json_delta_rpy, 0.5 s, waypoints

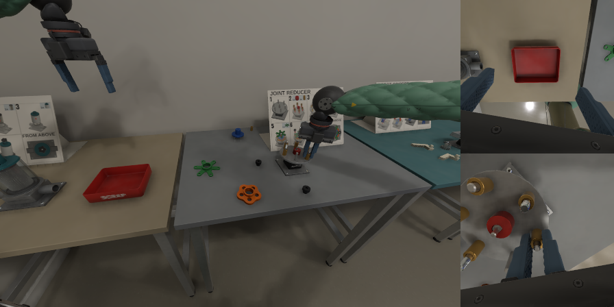R 687 -194 96, 0 0 -100, -15 -99 0, 15. L 554 523 342, 0 1 -100, 11 -99 -1, 110. Base. Camera 146 19 451, 80 15 -58, 19 -98 0

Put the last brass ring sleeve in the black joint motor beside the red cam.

{"right": {"position": {"x": -0.2, "y": 0.1, "z": 6.2}, "grip": 0.27}, "left": {"position": {"x": 0.3, "y": -0.1, "z": 0.0}}}
